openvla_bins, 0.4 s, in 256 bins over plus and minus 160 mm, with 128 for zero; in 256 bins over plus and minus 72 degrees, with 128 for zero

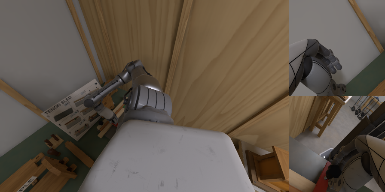R -241 187 742, -1 68 73, 87 36 -33, 26, tips 15 29 134, 25 72 136, 6 71 135, -11 47 60. L -649 339 208, -30 43 85, 66 74 -15, 32, tips 15 -27 134, 25 -75 135, 7 -74 135, -11 -75 131. Base. Head -81 46. Camera 1590, 0 -70 -72

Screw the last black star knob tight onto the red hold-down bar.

128 135 135 128 128 128 27 128 128 128 128 128 128 128 128 128 128 128 128 128 128 128 128 128 128 78 128 128 128 128 128 128 128 128 128 128 128 128 128 128 128 128 128
